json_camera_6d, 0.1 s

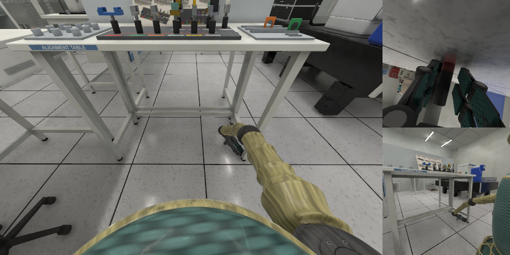R 420 209 1109, 59 79 -17, 76 -46 46, 34. Base. Camera 969, 0 -71 -71
{"arm": {"position": [0.420, 0.209, 1.109], "rotation": [-0.288, 0.395, 0.873, 0.758, -0.463, 0.459], "gripper": 0.034}, "base": [0.000, 0.000, 0.000]}

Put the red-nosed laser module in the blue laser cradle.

{"arm": {"position": [0.423, 0.211, 1.107], "rotation": [-0.289, 0.394, 0.873, 0.759, -0.462, 0.459], "gripper": 0.034}, "base": [0.000, 0.000, 0.000]}
